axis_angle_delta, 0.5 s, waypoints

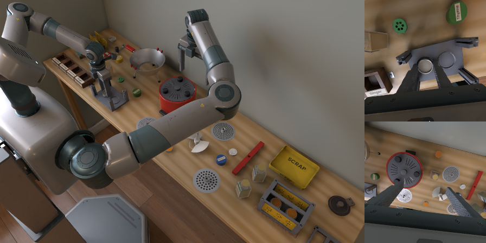R 664 -149 275, 0 0 -100, 0 -100 0, 128. L 487 291 30, 0 0 -100, -17 -99 0, 45. Base. Camera -91 -701 1117, 48 40 -78, 63 -77 0

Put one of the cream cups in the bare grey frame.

right position: 0.0 0.0 0.0
left position: 0.0 0.0 0.0; gripper: 5.5
